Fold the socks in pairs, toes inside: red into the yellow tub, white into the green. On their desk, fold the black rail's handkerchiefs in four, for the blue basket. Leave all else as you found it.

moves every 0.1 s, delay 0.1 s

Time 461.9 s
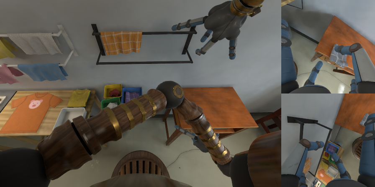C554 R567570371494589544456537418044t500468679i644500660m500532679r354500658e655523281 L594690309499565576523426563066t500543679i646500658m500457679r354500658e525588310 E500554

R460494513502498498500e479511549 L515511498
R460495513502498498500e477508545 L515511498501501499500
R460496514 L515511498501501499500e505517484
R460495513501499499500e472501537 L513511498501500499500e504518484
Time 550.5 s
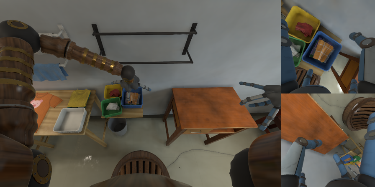C554 R665649335466593514406466499060t500460679i646500658m500540679r354500657e666537233 L482669387499592539519461590184t500602679i646500657m500398679r354500658e393551347 E500554

L501509503
L501509503500501499500e507506503
L501509503e507505503
L501509502499500500500e505508503
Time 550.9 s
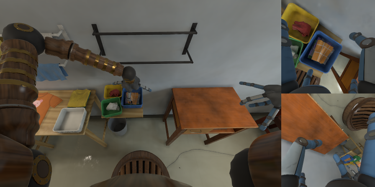C554 R665648335466593514406466499060t500460679i646500658m500540679r354500657e666537233 L483673389499592538519462591184t500602679i646500657m500398679r354500658e395553348 E500555

L501509501e505511503
L501510502e505508503
L500510502e506507503
L500509501499501500500e504508502
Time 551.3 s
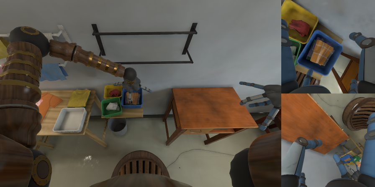C554 R665649335466593514406466499060t500460679i646500658m500540679r354500657e666537233 L483678390499593537519464591184t500602679i646500657m500398679r354500658e396556349 E500555

L501509500
L500509501
L500509500
L500508499
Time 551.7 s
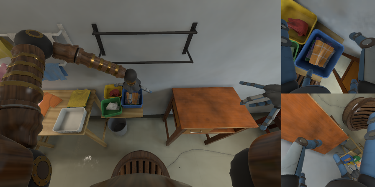C554 R665648335466593514406466499060t500460679i646500658m500540679r354500657e666536233 L484682391499593536520465591184t500602679i646500657m500398679r354500658e397559350 E500555

L500507500500500500500
L499504500
L499501499
hold
